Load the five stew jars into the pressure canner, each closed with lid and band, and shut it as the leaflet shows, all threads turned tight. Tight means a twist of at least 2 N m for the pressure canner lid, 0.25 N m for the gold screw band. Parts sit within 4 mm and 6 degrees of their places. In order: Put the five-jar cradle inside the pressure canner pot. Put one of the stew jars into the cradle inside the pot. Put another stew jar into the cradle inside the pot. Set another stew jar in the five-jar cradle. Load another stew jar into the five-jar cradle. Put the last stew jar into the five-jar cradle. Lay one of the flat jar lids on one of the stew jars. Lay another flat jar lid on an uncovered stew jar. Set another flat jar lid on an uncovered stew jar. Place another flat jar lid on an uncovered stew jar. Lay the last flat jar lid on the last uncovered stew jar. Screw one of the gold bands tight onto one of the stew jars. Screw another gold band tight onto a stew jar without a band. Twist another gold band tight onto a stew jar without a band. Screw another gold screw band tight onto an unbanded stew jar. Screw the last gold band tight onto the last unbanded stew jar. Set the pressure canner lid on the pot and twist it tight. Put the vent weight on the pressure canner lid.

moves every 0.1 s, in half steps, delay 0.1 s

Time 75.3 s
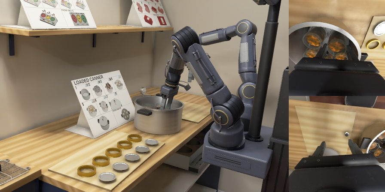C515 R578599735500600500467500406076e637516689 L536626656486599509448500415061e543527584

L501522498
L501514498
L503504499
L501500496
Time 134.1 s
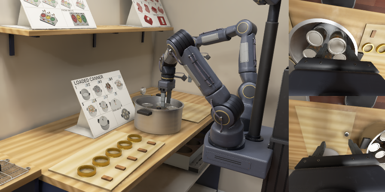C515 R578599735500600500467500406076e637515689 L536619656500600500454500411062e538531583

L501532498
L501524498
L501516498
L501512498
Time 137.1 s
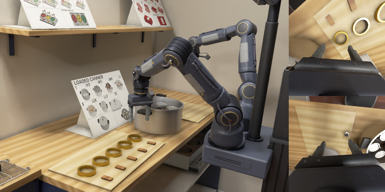C515 R578599735500600500467500406076e637516689 L501635618500600500410500456076e532539556

L492542487
L494528492500500500500
L497518495
L497510497
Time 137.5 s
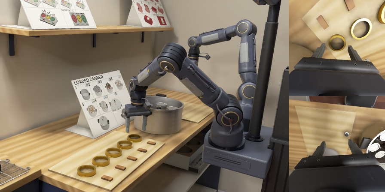C515 R578599735500600500467500406076e637516689 L499642616500600500410500457076e529542556

L501502498
hold
hold
hold
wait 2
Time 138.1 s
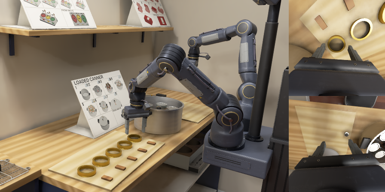C515 R578599735500600500467500406076e637516689 L499643616500600500410500456076e529542556

L501512503500500500506
L500524506
L500528506
L499526502
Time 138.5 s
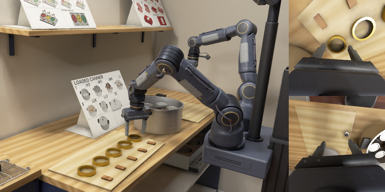C515 R578599735500600500467500406076e637516689 L499647617500600500410500457076e527545557

L501522498
L503516499
hold
hold
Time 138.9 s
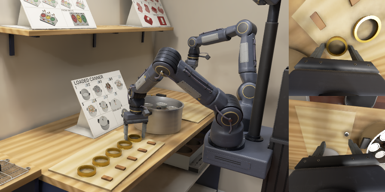C515 R578599735500600500467500406076e637516689 L499650617500600500410500456082e525546558

hold
hold
hold
L501500498500500500476
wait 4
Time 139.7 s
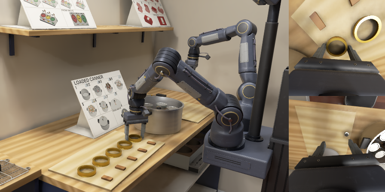C515 R578599735500600500467500406076e637516689 L499650617500600500410500456070e525546558

hold
L502488501
L502472501
L501446503500496500500
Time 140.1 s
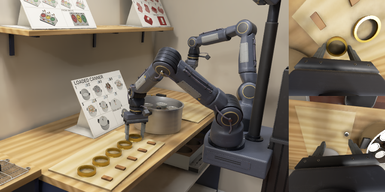C515 R578599735500600500467500406076e637516689 L499648617500600500410500457070e526545558

L503418505500486500500
L505400512500474500500e535458495
L508394520500460500500e535460501
L509394530500444500500
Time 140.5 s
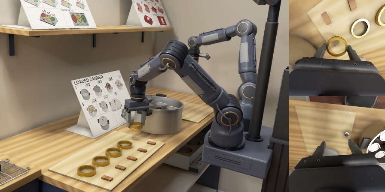C515 R578599735500600500467500406076e637515689 L499629619499600500419500441070e533537557

L512402540500434500500
L513420550500428500500
L514446559500424500500
L516472566500422500500
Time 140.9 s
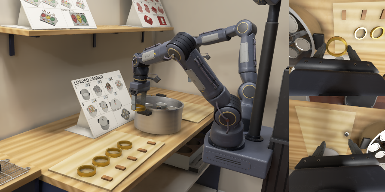C515 R578599735500600500467500406076e637516689 L502612631500600499466499406070e538531564

L519492571500422500500
L518500573500422500500e487510559
L518504573502422501500
L518504573502422501500
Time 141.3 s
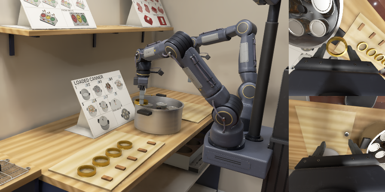C515 R578599735500600500467500406076e637515689 L505612645500600499515499401070e536532577

L520504574502422501500
L520504576500422500500
L520504576500420500500
L520504576502422501500
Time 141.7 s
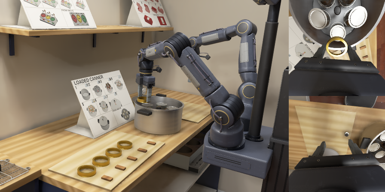C515 R578599735500600500467500406076e637515689 L509613661501600499566499425070e537534592

L518504573502422501500e507520568
L518504569500426500500e509524564
L516504562500434500500e512522561
L513502550501446503500e514516549
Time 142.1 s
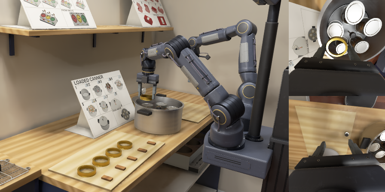C515 R578599735500600500467500406076e637516689 L512614678501600499596499474070e540538605

L510502535501462503500
L506502521502474501500
L504500514500484500500
L502498507500490500500
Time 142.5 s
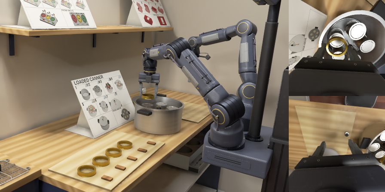C515 R578599735500600500467500406076e637516689 L513614682500600500600500490070e541540611

hold
hold
hold
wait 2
L501514496
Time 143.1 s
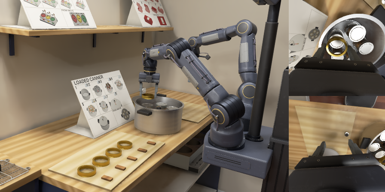C515 R578599735500600500467500406076e637516689 L513614683500600500600500492070e542540611

L501528496
L501540496
L501540498
L501538498
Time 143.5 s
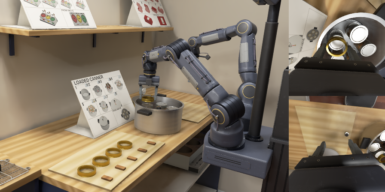C515 R578599735500600500467500406076e637516689 L513621683500600499600500492070e540542612

L501528496
L501520496
L501512498502506501500
L501506498500530500500
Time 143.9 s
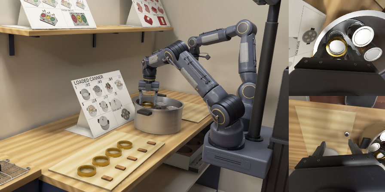C515 R578599735500600500467500406076e637515689 L513626683500600500600500492070e540543613

L501506496500560500500
L501508496500586500500e478518491
L501508496500600500500
L501508496500608500500
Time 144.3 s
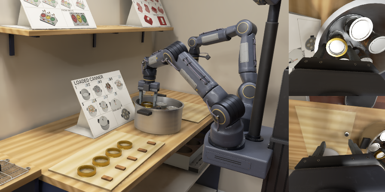C515 R579599735500600500467500406076e637516689 L514626683500600500585500447070e536546611

L501508496500608500500
L501508496500610500500
L501508496500610500500e477522493
L501508496500608500500e477522493
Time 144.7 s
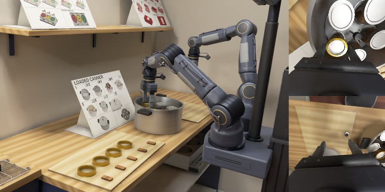C515 R579599735500600500467500406076e637516689 L514627683500600500523500403070e533548609

L501508496500608500500e479520493
L501508496500610500500e481520494
L499508496500608500500e483520494
L499508496500608500500e483522494
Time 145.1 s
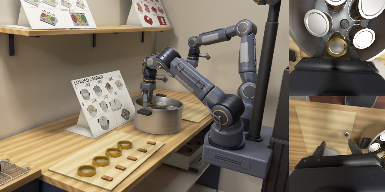C515 R578599735500600500467500406076e637515689 L514627683500600500441500420070e530552608

L499508496500610500500e483522494
L499508497500610500500e483522494
L499508497500608500500e485522495
L499508497500610500500e485524495
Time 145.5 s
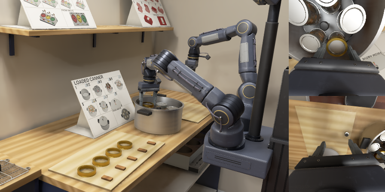C515 R578599735500600500467500406076e637515690 L513627683500600500403500475070e526555606

L501508498500610500500e487522496
L501508498500608500500e487522496
L501508498500610500500e487522496
L501508498500608500500e489520496
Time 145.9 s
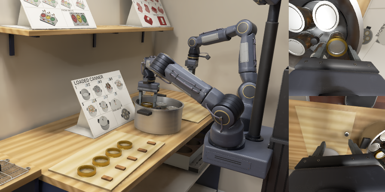C515 R578599735500600500467500406076e637515689 L513627683500600500419500559070e524559605

L501508498500610500500e489522496
L501508498500608500500e489524496
L501508498500608500500
L501508498500608500500
